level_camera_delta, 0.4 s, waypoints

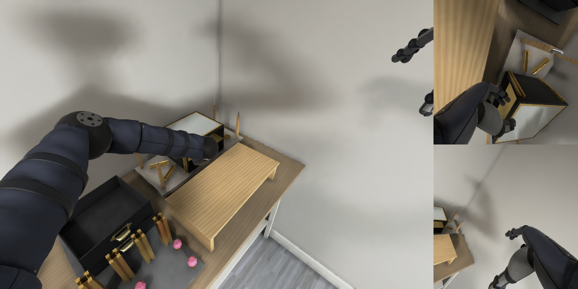R 335 121 326, 4 91 42, 9 -42 90, 96, tips 15 -12 123, 23 106 124, 6 106 125, -10 40 66, -21 39 60. L -92 507 623, -26 14 96, -4 -99 13, 36, tips 15 -21 125, 24 -72 126, 7 -72 125, -10 -40 66, -21 -39 59. Base. Head 11 39. Camera 683, 0 62 78, 100 0 0

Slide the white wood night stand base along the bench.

R500500500t500500500i500500500r500500500l500500500 L487512551500500500500t500500500m500500500r500500500l500500500 B500500500 E499500
